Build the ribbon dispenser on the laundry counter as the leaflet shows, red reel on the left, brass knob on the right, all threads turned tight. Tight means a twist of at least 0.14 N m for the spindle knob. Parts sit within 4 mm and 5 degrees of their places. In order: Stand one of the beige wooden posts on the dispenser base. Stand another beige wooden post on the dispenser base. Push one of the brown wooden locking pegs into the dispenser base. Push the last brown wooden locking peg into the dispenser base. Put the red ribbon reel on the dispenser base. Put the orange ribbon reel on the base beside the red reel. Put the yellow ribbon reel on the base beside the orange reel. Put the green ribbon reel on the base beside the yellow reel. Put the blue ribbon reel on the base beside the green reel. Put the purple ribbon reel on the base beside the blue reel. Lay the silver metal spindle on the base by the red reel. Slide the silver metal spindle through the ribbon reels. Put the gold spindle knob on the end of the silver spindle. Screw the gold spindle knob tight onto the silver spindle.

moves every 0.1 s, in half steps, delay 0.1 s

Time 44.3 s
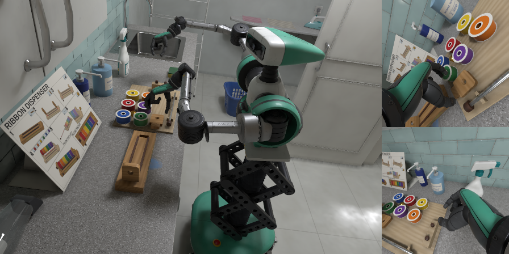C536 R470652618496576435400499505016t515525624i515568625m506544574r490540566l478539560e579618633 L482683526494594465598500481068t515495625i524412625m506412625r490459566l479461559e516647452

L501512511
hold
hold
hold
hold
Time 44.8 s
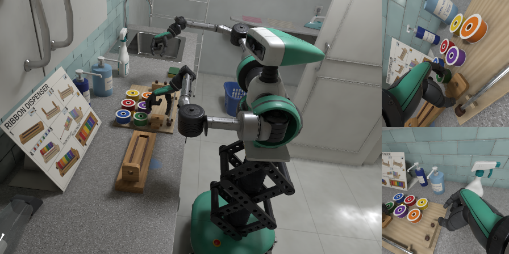C536 R471652618496576435400499505016t515525624i515568625m506544574r490540566l478539560e579619633 L482687529493593464598500481068t515495625i524412625m506412625r490459566l479461559e516645456

L502504501
L501512498
L501522498
L501528498498500499500
L500528500
L497526501
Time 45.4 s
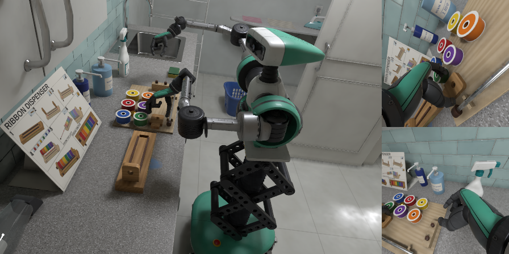C536 R471653618496576435400499505016t515525624i515568625m506544574r490540566l478539560e579619633 L482691529493593463598500481068t515495625i524412625m506412625r490459566l479461559e516647456

L498524499
L498522499
L498516499
L500510500
hold
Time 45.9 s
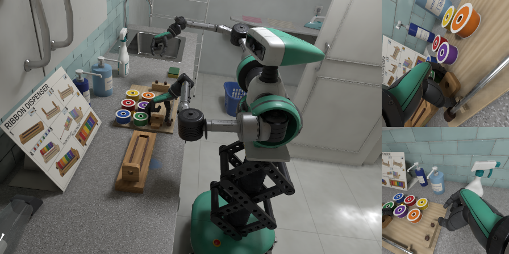C536 R471653618496576435400499505016t515525624i515568625m506544574r490540566l478539560e579619633 L482697529493593463598500481068t515495625i524412625m506412625r490459566l479461559e517650456

hold
Lt500495500i500505500m500505500
Lt500490500
Lm500505500
Lt500496500i501506500m500505500
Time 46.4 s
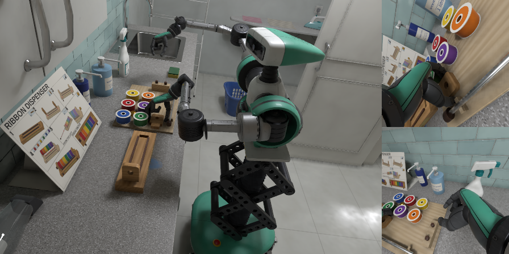C536 R471653618496576435400499505016t515525624i515568625m506544574r490540566l478539560e579619633 L482698529493593463598500481062t515491625i523413625m506415625r490459566l479461559e517650456

Lt500502500m501500500
Lt500495499i500503500m500503499
Lt501477497i499510500m500509498r500500498l500499498
Lt503462491i499517499m499517496r500500497l500500497
Lt503459488i499521498m499520495l501500497
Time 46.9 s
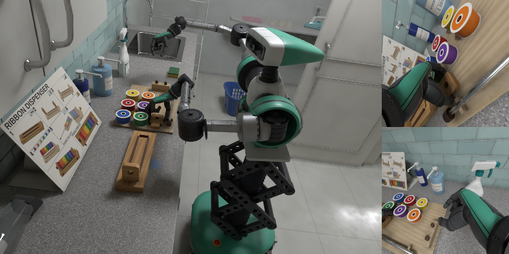C536 R471653618496576435400499505016t515525624i515568625m506544574r490540566l478539560e579619633 L482698529493593463598500481056t515487624i523415625m506417625r490459565l479461559e517650456

L501502498t503459488i499523497m499522495r500500497l501499498
Li499524497m500523495r500500497l501499498
Lt503462489i499523497m500522495l500500498
Lt502467491i499519498m500518496r500500497l500500498
L503498499t501475495i499514499m499514497l500500498
Re501508503 L503486499t501480496i499512499m499512498r500499497l500499498
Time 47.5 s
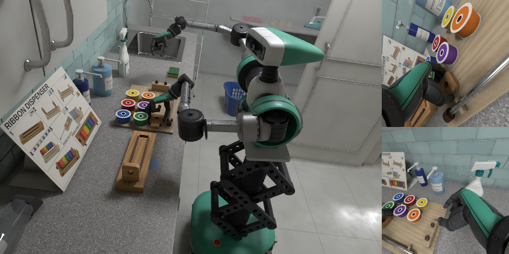C536 R471653618496576435400499505016t515525624i515568625m506544574r490540566l478539560e579619633 L482698529492593463598500481054t515486625i523415625m507417625r490460560l479460554e517650456

L503468499503500499500t501483497i500510499m500510498r500499497l500499498
Re501514504 L503448497504500499500t501484498i500509500
L503440491513500498500t501481497i500510499r500499498l500499499
L499442483524500497500t502474495i499513499m499513497e500484449
L494450475535500497500t503466492i499516498m499516496r500498499
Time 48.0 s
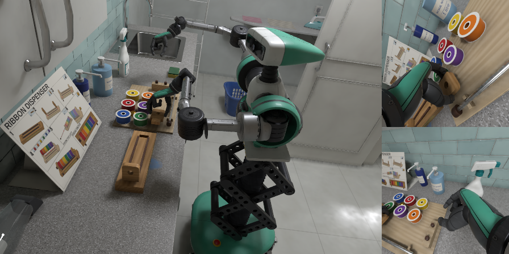C536 R471653618496576435400500505016t515525624i515568625m506544574r490540566l478539560e579621634 L482689529493594467598500481055t515487624i524416625m507418625r490458557l478459552e516647454

L492456468539498498500t503464491i498517498m499518496
L491462463539498496500t503463490i498518498
L492466461539500496500t503464491
L490470461539500496500t503467492i499517498m500517496
L491472459539498498500t503470494i499516499m500515497
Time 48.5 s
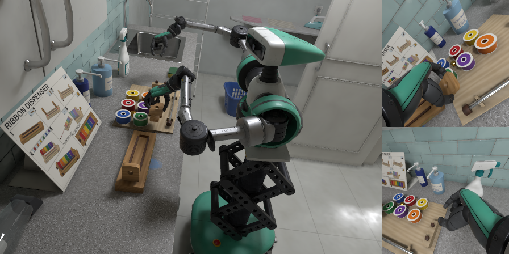C536 R471653618496576435400499505016t515525624i515568625m506544574r490540566l478539560e579621634 L480678522496600500598504483054t515486624i523416625m506418625r490457556l478458551e519649434

R501504492 L489474456540498499500t502473495i500513499m500513498e540518418
R503514480 L490478454541498497500t502476496i499512499m499512498
R507530460 L488480454539500496500t501478496i499511499m499511498
R510548440498500499500 L488482454539500496500t501479497i499510499
R511558436 L489484452541500497500t501478496i500511499
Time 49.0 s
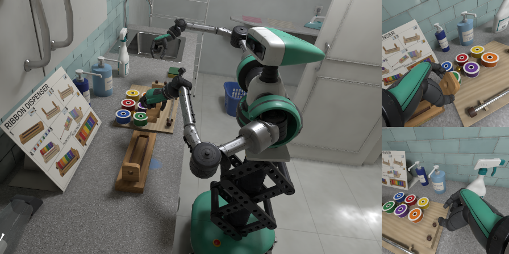C536 R471656613496576435400500505016t515525624i515568625m506544574r490540566l478539560e580622635 L478671512498594535599507486055t516487624i523416625m506418625r490457556l478458551e530654414

R510562446 L489488452541498497500t502473495i499513499m500513497
R506560464 L489492452539498496500t502470494i499515499m500515497
R503562484 L488494454539500496500t503468493
R501554496 L486498453541500497500i499516499
R500540500 L487502451541500497500
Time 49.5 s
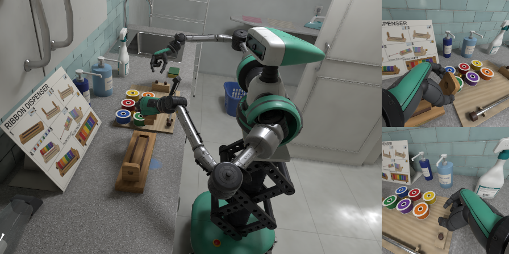C536 R473671602497576435400500505016t515525624i515568625m506544574r490540566l478539560e582627636 L474668501500575566599509490054t515487624i523416625m506418625r490457556l478458551e546658398

R500522500 L489508452541500497500
R500508500500500500500 L490514454541498497500
L490524461537498498500t502470494i499515499
L493536470532500498500
L494540481523500499500t502472494i499514498m500514497e518516497
